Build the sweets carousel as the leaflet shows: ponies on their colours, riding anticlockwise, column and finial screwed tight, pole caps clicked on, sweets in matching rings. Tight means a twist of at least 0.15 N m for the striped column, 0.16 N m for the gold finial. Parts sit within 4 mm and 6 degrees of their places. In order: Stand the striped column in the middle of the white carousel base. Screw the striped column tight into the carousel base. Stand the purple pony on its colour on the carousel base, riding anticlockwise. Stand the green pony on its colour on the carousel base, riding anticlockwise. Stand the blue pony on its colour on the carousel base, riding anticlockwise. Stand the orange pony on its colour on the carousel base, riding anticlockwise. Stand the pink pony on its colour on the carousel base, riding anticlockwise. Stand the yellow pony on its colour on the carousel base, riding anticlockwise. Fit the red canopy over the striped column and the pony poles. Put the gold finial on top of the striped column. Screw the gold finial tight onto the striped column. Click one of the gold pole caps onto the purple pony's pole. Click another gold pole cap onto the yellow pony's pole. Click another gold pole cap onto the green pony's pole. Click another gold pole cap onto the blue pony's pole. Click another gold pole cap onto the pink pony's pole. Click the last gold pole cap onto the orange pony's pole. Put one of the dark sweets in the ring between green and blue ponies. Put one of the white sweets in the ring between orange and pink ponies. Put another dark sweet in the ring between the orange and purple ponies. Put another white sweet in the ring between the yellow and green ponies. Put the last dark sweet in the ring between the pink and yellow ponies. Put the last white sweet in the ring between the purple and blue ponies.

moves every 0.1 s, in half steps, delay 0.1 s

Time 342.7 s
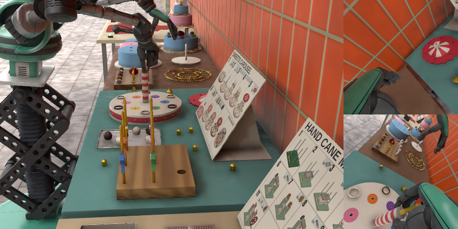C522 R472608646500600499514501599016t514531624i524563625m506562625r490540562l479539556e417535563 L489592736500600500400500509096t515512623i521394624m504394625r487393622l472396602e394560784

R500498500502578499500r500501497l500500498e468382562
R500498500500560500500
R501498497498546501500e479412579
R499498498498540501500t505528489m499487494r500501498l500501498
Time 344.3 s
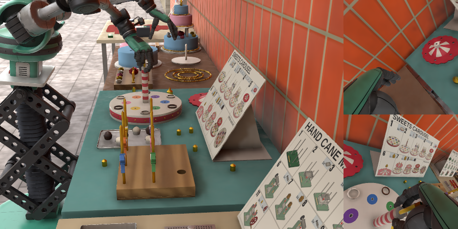C522 R472608646500600501578500438016t515531624i525562626m506561625r490542556l478541551e429531584 L489592736500600500400500509096t515512623i521394624m504394625r487393622l472396602e394560784

hold
hold
R497498499
Rt503520494i496487496m500492497
R497498499501496502500t501506499i499496499m500498499
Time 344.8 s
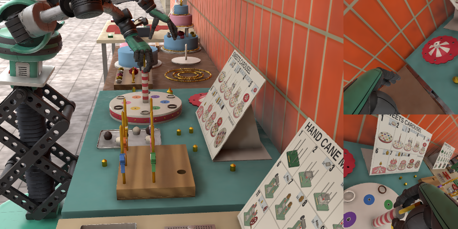C522 R472608646500600500570500428016t515531624i526562626m506561625r489543556l478542551e432536585 L489592736500600500400500509096t515512623i521394624m504394625r487393622l472396602e394560784

R497498499500488500500t500499500i500501500m500501500
R497500499500474500500t500499500i500501500m500501500
R499500498500456500500t500498500i500501500m500502500
R501500497500430500500t500498500i500501500m500502500
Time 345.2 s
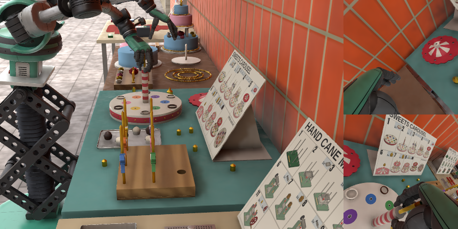C522 R472608646500600500578500437020t516529624i526565626m506563625r489543556l478542551e431535583 L489592736500600500400500509096t515512623i521394624m504394625r487393622l472396602e394560784

R501500497500408500500t499495499i500505499m500506499r500499502l500500501e452494425
R502500499500396500500t499496500i499505499m500505500r500498504l501498503e442496416
R502498499502392499500i498503499r501497505l501498506e438500422
R500498500502392499500r500499506l501499503
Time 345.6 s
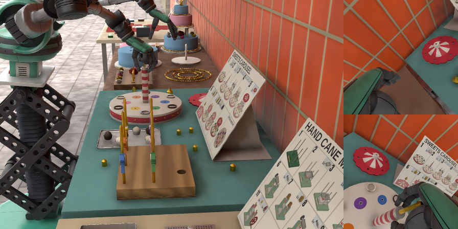C522 R472608646500600500600500495029t515525624i525569625m506568625r490542558l478541553e423534570 L489592736500600500400500509096t515512623i521394624m504394625r487393622l472396602e394560784

R500498500502394499500i499499500r500500504l500500502
R502500499502404499500t500501500r500500504l500500502e464502467
R504498500502416499500r500500502e477484488
R504496500502422499500r500500502
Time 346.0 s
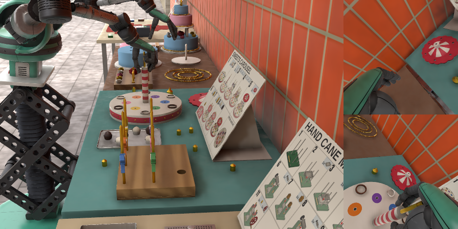C522 R472608645500600500580500560029t515524624i524569625m506569625r490541564l478540557e414536560 L489592736500600500400500509096t515512623i521394624m504394625r487393622l472396602e394560784

R503496501502424499500r500500502l500500502
R502498499502424499500
R502500499500418500500
R502500499501408502500l501499501e538534523
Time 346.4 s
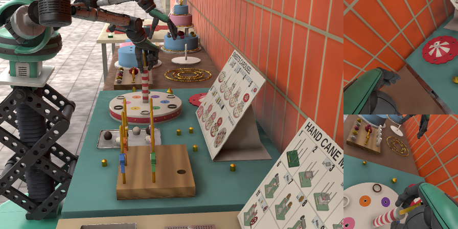C522 R472608646500600500545500589029t515525624i524569625m506569625r490540566l478540559e414538559 L489592736500600500400500509096t515512623i521394624m504394625r487393622l472396602e394560784

R501500502501400502500e549514544
R502498504502394499500
R500498504502392499500
R499500503500392500500
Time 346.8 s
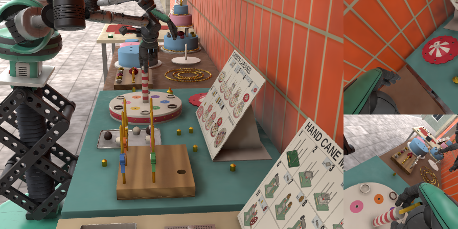C522 R473608646500600501471500596029t515525624i524569625m506569625r490540566l479539560e422543565 L489592736500600500400500509096t515512623i521394624m504394625r487393622l472396602e395560784

R500500500498398501500e554500586
R500500500497410499500
R500500500497434499500e529490564
R500500500498466501500
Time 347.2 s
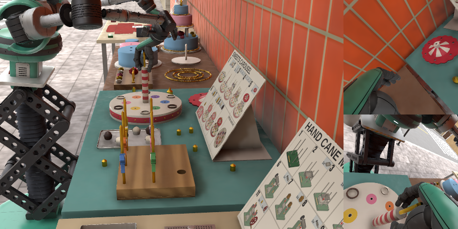C522 R473608646500600501419499558029t515525624i524569625m506569625r490540566l479539560e433544580 L489592736500600500400500509096t515512623i521394624m504394625r487393622l472396602e395560784

hold
hold
hold
Rt500503500i500499500m500498500
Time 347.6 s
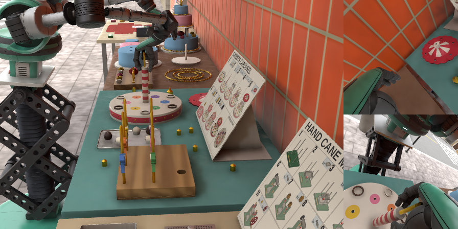C522 R473608646499600501414499551029t515525624i524569625m506569625r490540566l479539560e434544585 L489592736500600500400500509096t515512623i521394624m504394625r487393622l472396602e394560784

R498498501499502498500t500505500i500496500m500496500
R497498499499504498500t500505500m500496500
R497498499500510500500t500505500i500496500m500496500
R500500500500522500500t500499500i500496500m500496500
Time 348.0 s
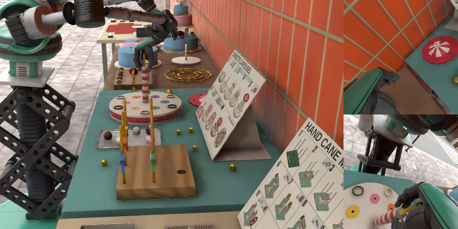C522 R473608646500600500414500552022t515528625i524566625m506565625r490540566l479539560e434543584 L489592736500600500400500509096t515512623i521394624m504394625r487393622l472396602e395560784

R500500500500536500500i500496500m500496500
R499500498500560500500t501502499i499500500m501500500
R501500497500582500500t502515496i499496498m500496498r500500498l500500499
R501500497502594499500t503525492i498490496m499491495r500500497l501500497
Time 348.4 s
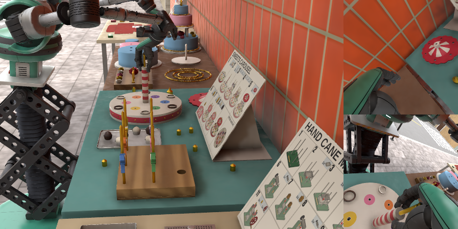C522 R473608646500600500435500576021t515528624i524564625m507563625r490540566l479539560e431543579 L489592736500600500400500509096t515512623i521394624m504394625r487393622l472396602e394560784

R499498498502596499500t504530488i498485495m499486493
R500498500502596499500t503528489r500500497l501501497
R498498501502594499500r500500497l501500497
R498498501502596499500
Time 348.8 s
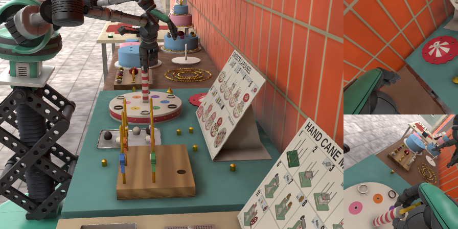C522 R473608646500600500487500599016t514532624i524563625m506562624r490540563l479539557e421539566 L489592736500600500400500509096t515512623i521394624m504394625r487393622l472396602e394560784

R500498500500594500500r500500497l500500498e458420503
R501498502500584500500
R501498502500572500500t505528489r500501497l500500498
R500498500500564500500e475382594
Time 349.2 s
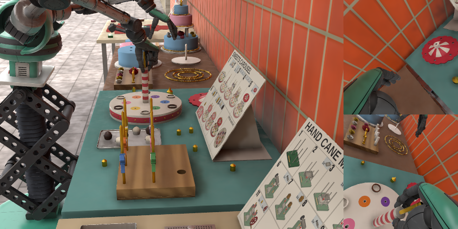C522 R472608646500600500553500585016t514531624i525563625m506562624r490540560l479539554e413525565 L489592736500600500400500509096t515512623i521394624m504394625r487393622l472396602e394560784

R500498500500554500500r500501498l500501498e480418576
R500498500500546500500e490460542
R502500499500540500500t505525491i497488496m499489495r499501498e498492512
R502500499499538498500t505526490i497487495m499488495l500501499e504502500
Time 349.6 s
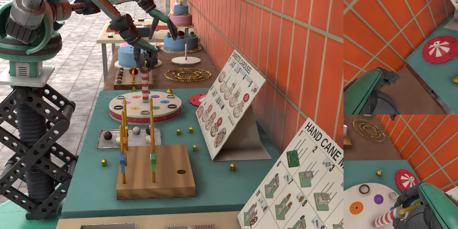C522 R472608646499600501579500561016t513531624i525563625m506562624r490541557l479540552e409509578 L489592736500600500400500509096t515512623i521394624m504394625r487393622l472396602e395560784

R500500500497542499500t505525491e510516489
R500500500498562501500t505526490r500501499l500501499e523534482
R502500499500582500500e539550485
R500500500502594499500t505528489i498485495m500488495e551552502
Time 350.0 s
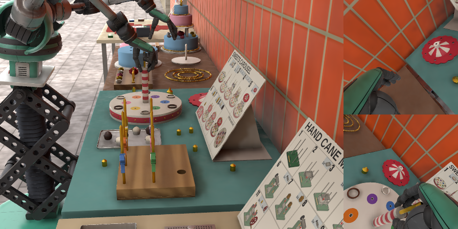C522 R472608646499600500596501529016t514531624i524563625m506562624r490542556l478541551e411512576 L489592736500600500400500509096t515512623i521394624m504394625r487393622l472396602e394560784

R500498500500596500500r500501500e559550520
R500500500500596500500e564558533
R498500501498596501500e563554545
R498500501498588501500e558560545
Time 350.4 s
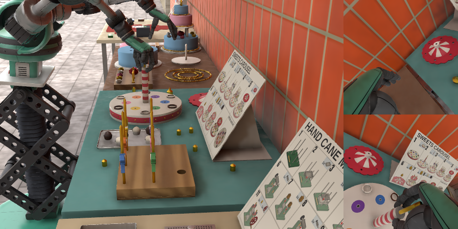C522 R472608646500600501596500473016t515531624i525563625m506561625r490543556l478541551e422523579 L489592736500600500400500509096t515512623i521394624m504394625r487393622l472396602e394560784

R498500501499574503500e552576530
R500500500501546502500e533562512
R499500498501520502500
hold
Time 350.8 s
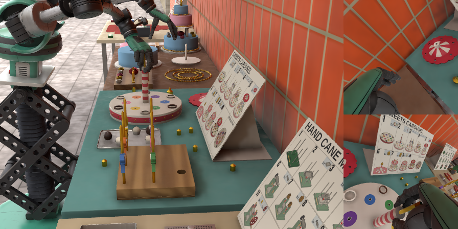C522 R472608646500600501570500429016t515531624i525563625m506561625r490543556l478541551e432536584 L489592736500600500400500509096t515512623i521394624m504394625r487393622l472396602e394560784

hold
hold
R500500500500496500500t502515496i498493498m500494498
R500500500500490500500t500501500i500499500m500499500e494488496
R500500500500478500500t500499500i500501500m500501500e487478490
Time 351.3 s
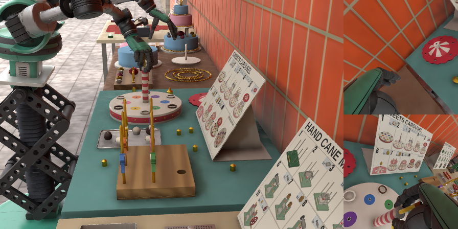C522 R472608646500600500570500429016t515531624i525563625m506561625r490543556l478541551e432536585 L489592736500600500400500509096t515512623i521394624m504394625r487393622l472396602e394560784

R500500500500460500500t500499500i500502500m500502500
R502500499500432500500t500499500i500502500m500503500
R501500497500408500500t500498500i500503500m500503500
R501498497500396500500t500495500i500504500m500505500r500498503l500499503
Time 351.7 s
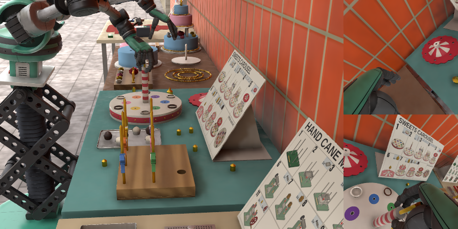C522 R472608646500600500583500444021t515529625i525565625m506563625r490543556l478541551e428533579 L489592736500600500400500509096t515512623i521394624m504394625r487393622l472396602e394560784

R499498498500392500500t500495499i499503500r500497504e440508417
R500498500500392500500t500497500r500498506l501498506
R500500500502394499500t500499500l501499503
R502500499502404499500t500501500r500500503e464510463
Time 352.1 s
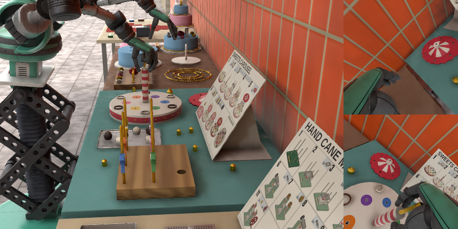C522 R472608646499600500599501512030t515524624i525569625m506568625r490541559l478540553e418535564 L489592736500600500400500509096t515512623i521394624m504394625r487393622l472396602e394560784

R502498499502416499500r500500502l500500502e476488484
R503496501502422499500r500500502
R503498501502424499500r500500502
R503498501503424501500r500500502l500500502
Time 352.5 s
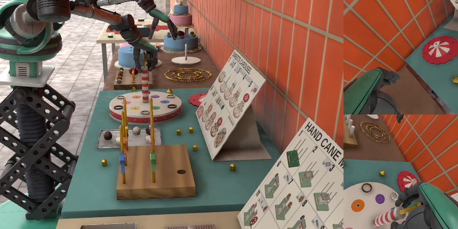C522 R472608646500600499568501574030t515524624i524569625m506569625r490540564l478539557e413535559 L489592736500600500400500509096t515512623i521394624m504394625r487393622l472396602e394560784

R502498499501418502500r500500502
R500500500501408502500
R498500501500400500500l501500501e547510543
R499500503502396499500e553486562
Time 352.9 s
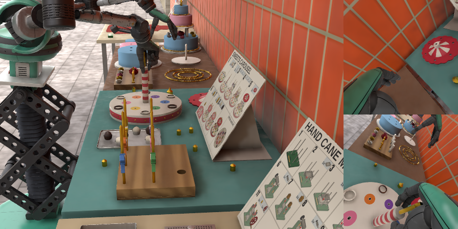C522 R473608646500600499526501597030t515524624i524569625m506569625r490540566l478539559e417543560 L489592736500600500400500509096t515512623i521394624m504394625r487393622l472396602e394560784

R502496504502394499500
R499498503500392500500
R498502501498396501500
R500500500498408501500
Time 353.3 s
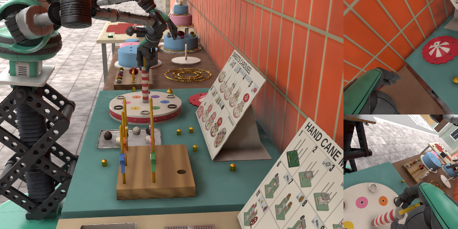C522 R473608646501600501448500585030t515524624i524569625m506569625r490541566l479539560e428542573 L489592736500600500400500509096t515512623i521394624m504394625r487393622l472396602e394560784

R500500500498432501500
R498498501498462501500
hold
hold
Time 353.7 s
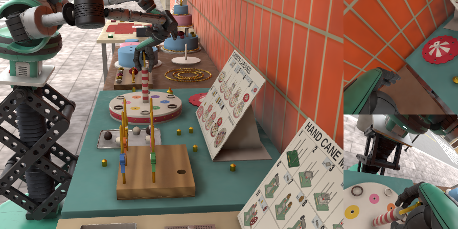C522 R473608646500600501415499553030t515524624i524569625m506569625r490541566l479539560e434544584 L489592736500600500400500509096t515512623i521394624m504394625r487393622l472396602e394560784

hold
R502500499500502500500t500501500i499498500m500499500
Rt500505500i499495500m500496500
R502500499500506500500i500495500
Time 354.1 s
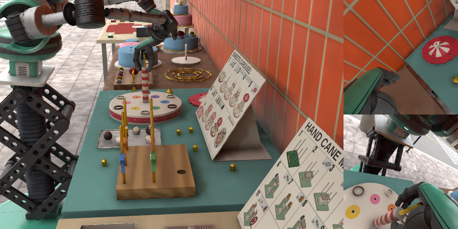C522 R473608646500600500414500550029t515524624i524569625m506569625r490541566l479539560e434544584 L489592736500600500400500509096t515512623i521394624m504394625r487393622l472396602e394560784

R500500500500510500500t500504500i500495500m500496500
R499500498500522500500t500504500i500499500m500496500
R499500498500536500500t500499500m500496500
R499500498500560500500m500495500
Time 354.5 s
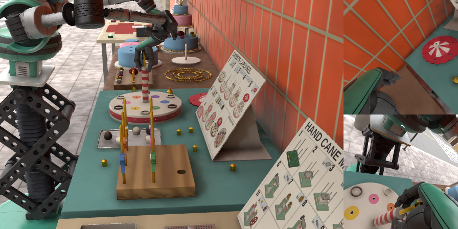C522 R473608646500600500418499557021t515529624i524564626m506564625r490541566l479539560e434544583 L489592736500600500400500509096t515512623i521394624m504394625r487393622l472396602e394560784

R500500500500580500500t501506499i499494499m500498499
R499500498500592500500t502518495i499489497m500493497r500500497l500500498e451480432
R499498498502592499500t503528490i498485495m500489494
R499498498502572499500t504529489i498484495m500487494r500500497l501500497
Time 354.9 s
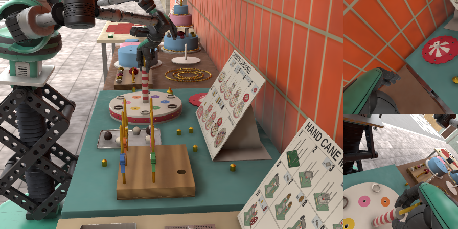C522 R473608646500600500455500589018t514530624i524563626m506562625r490541566l479539559e427542572 L489592736500600500400500509096t515512623i521394624m504394625r487393622l472396602e394560784

R500498500502550499500i497484494m499486494r500500497l501500497
R500498500500536500500t506528489r500500497
R500498500500532500500r500500497l500500498
R500498500500532500500i497484494m500488494r500500497l500500498
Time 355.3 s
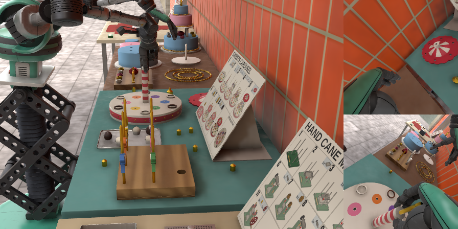C522 R473608646500600500491500600016t513531624i524562626m506561625r490540562l479539556e420539565 L489592736500600500400500509096t515512623i521394624m504394625r487393622l472396602e394560784

R500498500502536499500
R500498500500556500500r500501497l500501498
R498498501500576500500e466428508
R498500501500578500500
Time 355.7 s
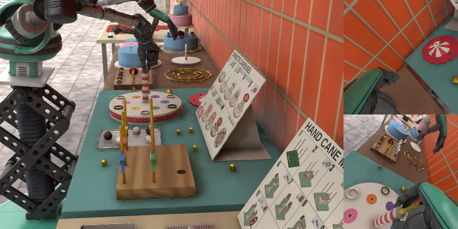C522 R473608646500600500521500598016t514531624i524563626m506560625r490540559l479540553e416535563 L489592736500600500400500509096t515512623i521394624m504394625r487393622l472396602e394560784

R498500501500570500500m500489495r499501499l500501499
R498498501500562500500e476384591
R500498500498554501500e481414578
R500500500498546501500t508529488r500501499l500501499e488458544
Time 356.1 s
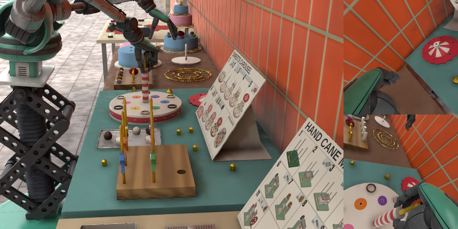C522 R473608646500600501565499576016t512531624i525562625m506561625r490542557l478541552e411514573 L489592736500600500400500509096t515512623i521394624m504394625r487393622l472396602e394560784

R500500500500540500500e497488514
R501500497500496500500e500500500
Rt512528488m499487493r500501499e501502497
R502500499500486500500
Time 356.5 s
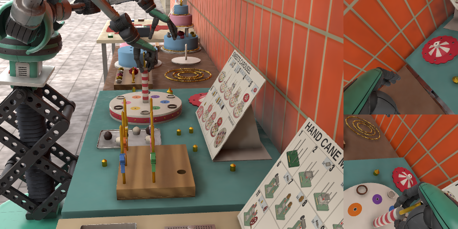C522 R472608646500600500579500561015t511532624i525562625m507562625r490542556l478542551e409509578 L489592736500600500400500509096t515512623i521394624m504394625r487393622l472396602e394560784

hold
hold
Rt509525491i497486495m499489495
Rt504511497i498494498m500495498
Rt500499500i500501500m500501500 L500500500
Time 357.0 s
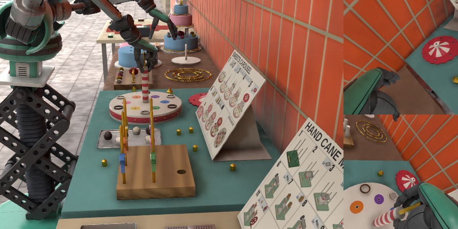C522 R472608646500600500575500566016t512531624i525562625m506561625r490543556l478542551e410510578 L489592736500600500400500509096t515512623i521394624m504394625r487393622l472396602e395560784

Rt500499500i500501500
Rt500499500i500502500m500502500
Rt501498500i500502500m500502500
Rt501496500i500504500m500505500r500500501
Rt502495500i499504500m500505500r500499502l500500503
Rt502497500r500498506l501498505
